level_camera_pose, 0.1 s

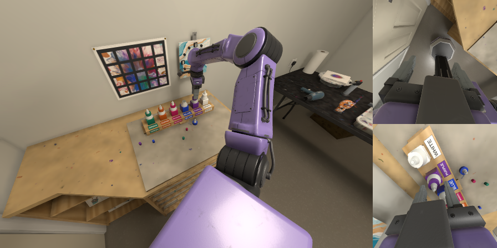R 53 450 639, 0 100 0, 13 0 -99, 46. L -368 250 -46, 0 100 0, 62 0 79, 94. Base. Head -52 48. Camera 1479, 0 75 66, 100 0 0
R513612410500600500513500401046 L408563239500600500562500579094 B500500500 E500500

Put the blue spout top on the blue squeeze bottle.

R513605405500600500562500422046 L408563238500600500562500579094
